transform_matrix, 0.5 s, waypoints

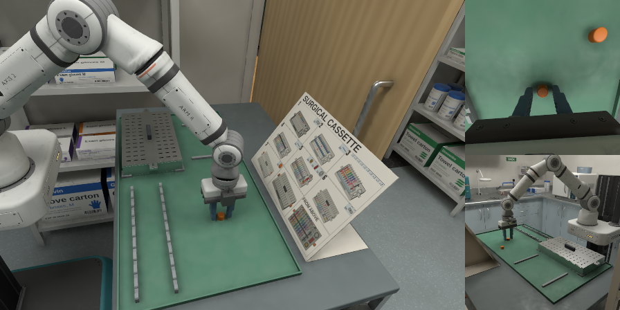R 619 -207 24, 0 0 -100, 100 1 0, 36. Base. Camera 436 -720 640, 29 75 -60, 95 -29 10
matrix: -0.008 1.000 -0.001 0.619 1.000 0.008 -0.003 -0.207 -0.003 -0.001 -1.000 0.024; gripper: 0.036
base: 0.000 0.000 0.000

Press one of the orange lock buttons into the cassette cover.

matrix: 0.005 1.000 -0.004 0.619 1.000 -0.005 0.001 -0.206 0.001 -0.004 -1.000 0.020; gripper: 0.000
